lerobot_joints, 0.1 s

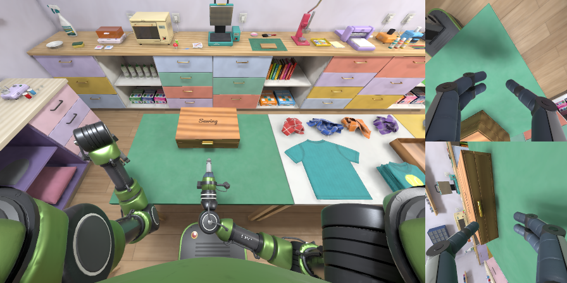R joints -70 -20 121 -96 -68 -98, 394 16 896, 87 0 -50, -50 0 -87, 60, tips 0 -39 145, 12 38 147, -12 38 147. L joints 24 9 139 -16 -110 -167, 409 402 964, 0 0 -100, 67 74 0, 33, tips 0 26 145, 12 -25 146, -12 -24 146. Torso joints 538. Base. Head 0 55. Camera 100 1 1533, 57 0 -82, 0 -100 0
{"right_j1.pos": -69.9, "right_j2.pos": -19.9, "right_j3.pos": 121.4, "right_j4.pos": -96.4, "right_j5.pos": -68.2, "right_j6.pos": -98.5, "right_grip.pos": 47, "right_thumb_x.pos": 0.0, "right_thumb_y.pos": -38.6, "right_thumb_z.pos": 145.3, "right_index_x.pos": 11.5, "right_index_y.pos": 38.0, "right_index_z.pos": 146.8, "right_middle_x.pos": -11.5, "right_middle_y.pos": 38.0, "right_middle_z.pos": 146.6, "left_j1.pos": 24.4, "left_j2.pos": 9.2, "left_j3.pos": 138.9, "left_j4.pos": -15.8, "left_j5.pos": -109.7, "left_j6.pos": -167.0, "left_grip.pos": 26, "left_thumb_x.pos": 0.0, "left_thumb_y.pos": 25.6, "left_thumb_z.pos": 145.2, "left_index_x.pos": 11.5, "left_index_y.pos": -24.7, "left_index_z.pos": 146.4, "left_middle_x.pos": -11.5, "left_middle_y.pos": -24.2, "left_middle_z.pos": 146.5, "t1.pos": 537.7, "forward.pos": 0.0, "left.pos": 0.0, "turn_left.pos": 0.0, "pan.pos": -0.1, "tilt.pos": 55.1}

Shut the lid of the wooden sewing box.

{"right_j1.pos": -69.0, "right_j2.pos": -19.7, "right_j3.pos": 121.1, "right_j4.pos": -96.0, "right_j5.pos": -67.4, "right_j6.pos": -98.4, "right_grip.pos": 47, "right_thumb_x.pos": 0.0, "right_thumb_y.pos": -38.7, "right_thumb_z.pos": 145.2, "right_index_x.pos": 11.5, "right_index_y.pos": 37.9, "right_index_z.pos": 146.8, "right_middle_x.pos": -11.5, "right_middle_y.pos": 38.5, "right_middle_z.pos": 146.6, "left_j1.pos": 24.0, "left_j2.pos": 9.6, "left_j3.pos": 138.0, "left_j4.pos": -16.1, "left_j5.pos": -109.3, "left_j6.pos": -166.7, "left_grip.pos": 27, "left_thumb_x.pos": 0.0, "left_thumb_y.pos": 25.7, "left_thumb_z.pos": 145.2, "left_index_x.pos": 11.5, "left_index_y.pos": -25.0, "left_index_z.pos": 146.3, "left_middle_x.pos": -11.5, "left_middle_y.pos": -24.4, "left_middle_z.pos": 146.4, "t1.pos": 537.7, "forward.pos": -34.6, "left.pos": -0.6, "turn_left.pos": -0.1, "pan.pos": -0.1, "tilt.pos": 55.0}
